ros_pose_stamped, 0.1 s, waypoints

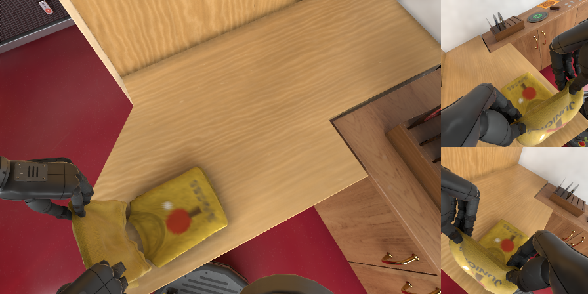R 266 168 1040, 8 28 -96, 77 -62 -12, 1, tips 13 36 125, 20 52 126, 4 52 126, -13 48 122, -28 49 109. L 355 248 1039, -29 -6 -96, -55 83 12, 1, tips 19 -34 125, 21 -51 126, 3 -49 125, -12 -47 121, -28 -49 109. Base. Camera 361 -37 1532, 32 11 -94, 22 -97 -3
right_pose: {position: {x: 0.2661, y: 0.1683, z: 1.0398}, orientation: {x: -0.895, y: -0.420, z: -0.099, w: 0.112}}
right_gripper: {position: 0.0014}
right_thumb: {thumb_x: 0.0126, thumb_y: 0.0357, thumb_z: 0.1252}
right_index: {index_x: 0.0202, index_y: 0.0519, index_z: 0.1260}
right_middle: {middle_x: 0.0042, middle_y: 0.0525, middle_z: 0.1263}
right_ring: {ring_x: -0.0131, ring_y: 0.0483, ring_z: 0.1223}
right_little: {little_x: -0.0276, little_y: 0.0487, little_z: 0.1091}
left_pose: {position: {x: 0.3547, y: 0.2478, z: 1.0393}, orientation: {x: 0.291, y: -0.945, z: -0.016, w: 0.149}}
left_gripper: {position: 0.0011}
left_thumb: {thumb_x: 0.0185, thumb_y: -0.0338, thumb_z: 0.1253}
left_index: {index_x: 0.0211, index_y: -0.0509, index_z: 0.1258}
left_middle: {middle_x: 0.0027, middle_y: -0.0489, middle_z: 0.1250}
left_ring: {ring_x: -0.0125, ring_y: -0.0472, ring_z: 0.1214}
left_little: {little_x: -0.0281, little_y: -0.0489, little_z: 0.1091}
base: {forward: 0.0000, left: 0.0000, turn_left: 0.000}

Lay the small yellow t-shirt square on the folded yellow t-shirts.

right_pose: {position: {x: 0.2829, y: 0.1507, z: 1.0269}, orientation: {x: -0.895, y: -0.417, z: -0.093, w: 0.126}}
right_gripper: {position: 0.0000}
right_thumb: {thumb_x: 0.0189, thumb_y: 0.0694, thumb_z: 0.1100}
right_index: {index_x: 0.0196, index_y: 0.0339, index_z: 0.1178}
right_middle: {middle_x: 0.0044, middle_y: 0.0419, middle_z: 0.1209}
right_ring: {ring_x: -0.0127, ring_y: 0.0468, ring_z: 0.1216}
right_little: {little_x: -0.0271, little_y: 0.0497, little_z: 0.1090}
left_pose: {position: {x: 0.3716, y: 0.2289, z: 1.0277}, orientation: {x: 0.293, y: -0.944, z: -0.031, w: 0.151}}
left_gripper: {position: 0.0000}
left_thumb: {thumb_x: 0.0190, thumb_y: -0.0674, thumb_z: 0.1103}
left_index: {index_x: 0.0188, index_y: -0.0316, index_z: 0.1168}
left_middle: {middle_x: 0.0044, middle_y: -0.0410, middle_z: 0.1205}
left_ring: {ring_x: -0.0122, ring_y: -0.0476, ring_z: 0.1220}
left_little: {little_x: -0.0280, little_y: -0.0488, little_z: 0.1091}
base: {forward: -0.0002, left: 0.0007, turn_left: -0.001}
